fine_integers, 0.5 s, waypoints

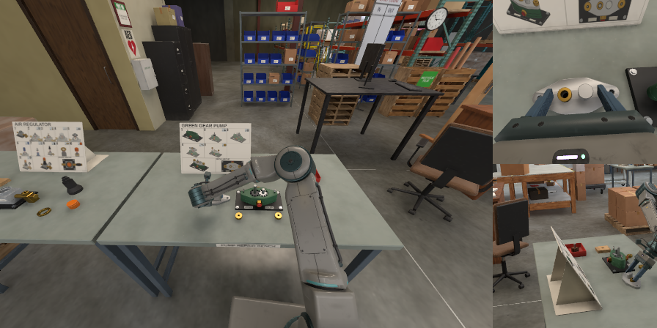R 547 386 34, 67 8 -74, 12 -99 0, 84. Camera 10 159 650, 80 8 -60, 10 -99 0
54662,38568,3367,-28876,-1795,-11171,8398

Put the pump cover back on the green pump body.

54968,38631,3024,-28856,-1804,-11183,5898
